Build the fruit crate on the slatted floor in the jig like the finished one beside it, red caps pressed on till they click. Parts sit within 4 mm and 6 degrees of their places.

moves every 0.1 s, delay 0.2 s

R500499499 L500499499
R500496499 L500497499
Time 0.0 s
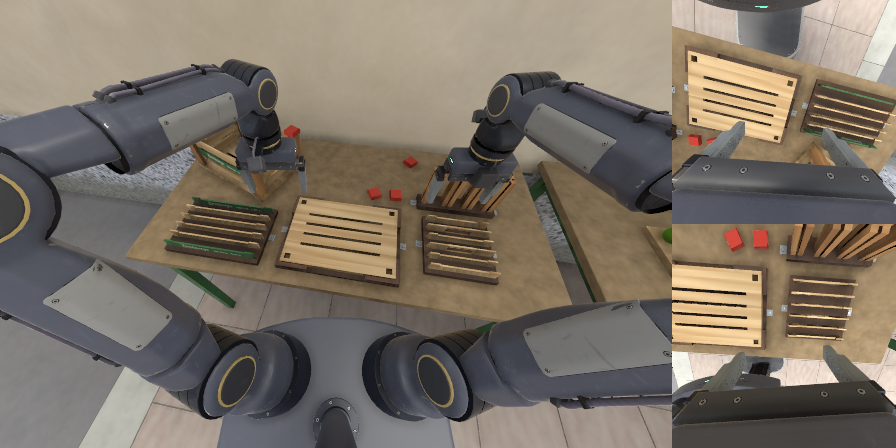C556 R570609337500600500600500498110e578537260 L467610346500600500400500501110e430538278

R500490499e500491500 L500490499e500491500
R499481499e500482500 L499481499e500482500
R499476499e500477500 L499475499e500477500
R500477499e500479500 L500477499e500479500
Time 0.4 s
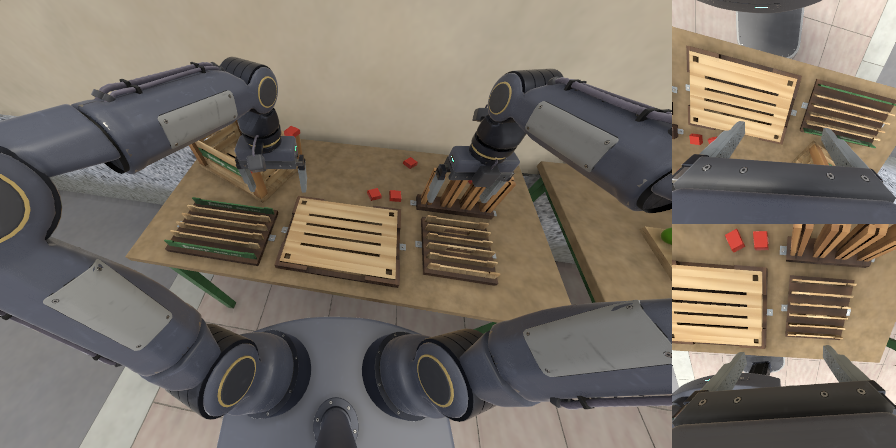C556 R570609336500600500600500498110e578538260 L467609346500600500400500501110e430539278

R500479499e500479501 L500480499e500480501
R500486499e500482501 L500487499e500483501
hold
hold
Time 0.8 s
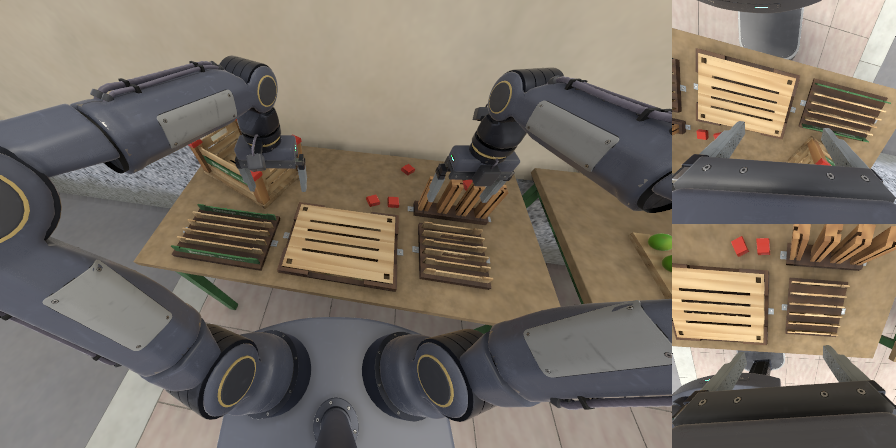C556 R570609337500600500600500498110e578538260 L467609346500600500400500502110e430539278

hold
hold
hold
B503500496
B512502482
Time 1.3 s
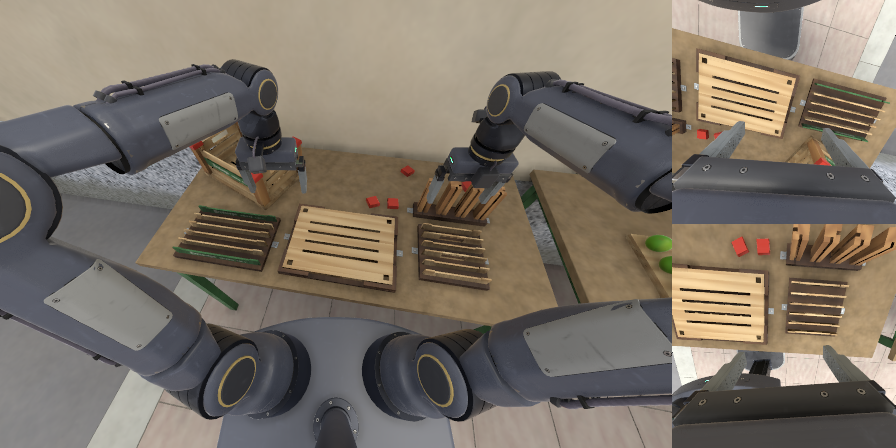C556 R570609337500600500600500498110e578537260 L467610346500600500400500501110e430538278

B525503465
B533503454
B534503453
B526503463
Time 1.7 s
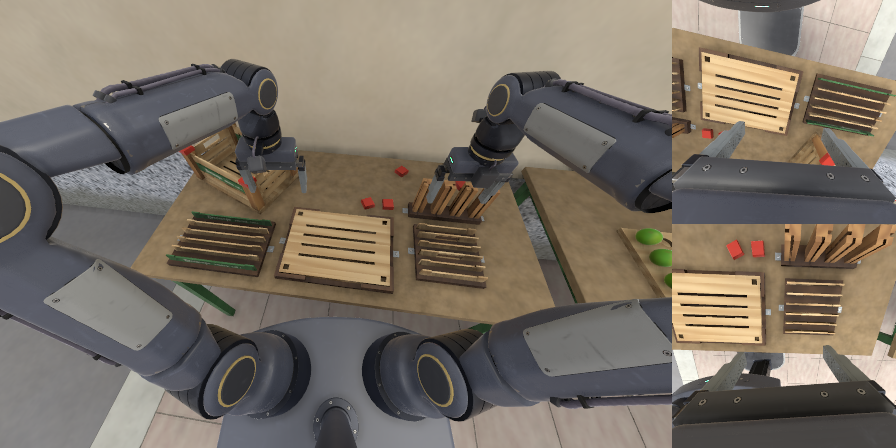C556 R570609337500600500600500498110e578537261 L467610346500600500400500501110e430538279

R500499497 B512501483
hold
hold
hold
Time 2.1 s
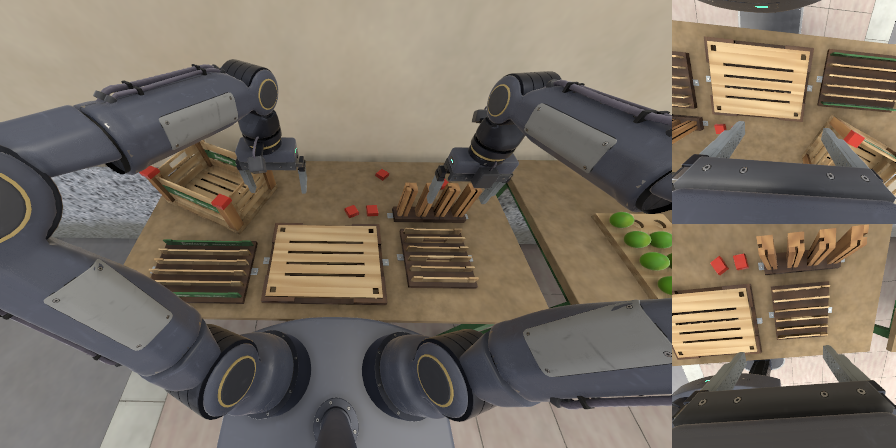C556 R570610336500600500600500498110e578537258 L467610345500600499400500501110e430538276

hold
hold
hold
hold
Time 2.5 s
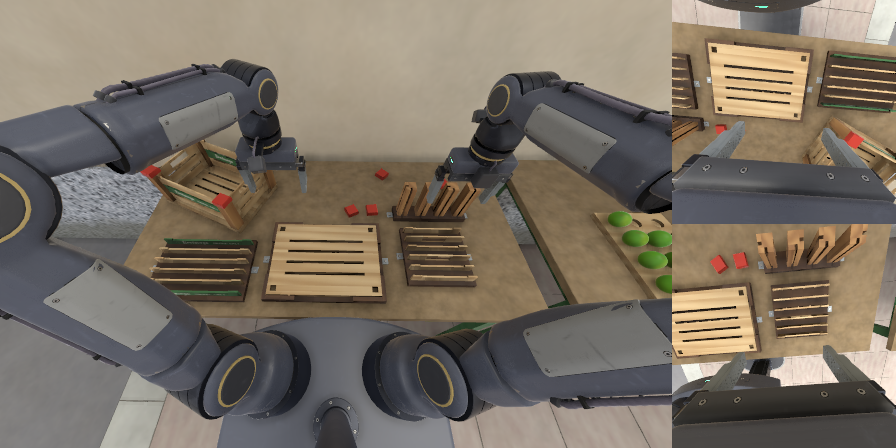C556 R570610337500600500600500498110e578537260 L467610346500600500400500501110e430538278

hold
hold
R499503505
R498507512500500500460
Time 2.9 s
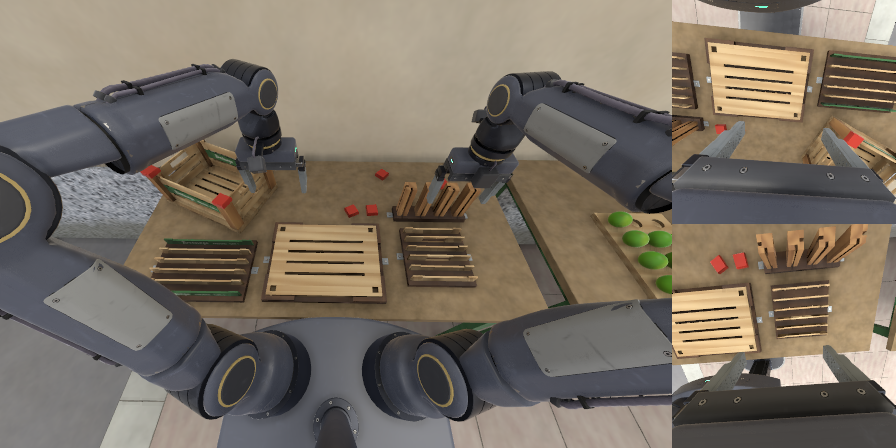C556 R570609337500600500600500498110e578537260 L467610346500600500400500501110e430538278

R497513523500500500460
R496518533500500500460
R495522540
R495524543501500500460
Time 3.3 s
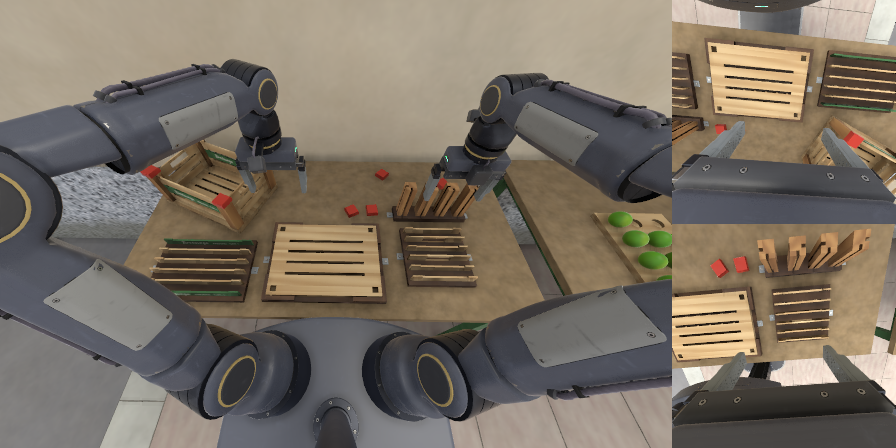C556 R569612342500600500600500498110e577537266 L467610346500600500400500501110e430538278

R495525544501500500471
R495525544
R494524543
R494524543
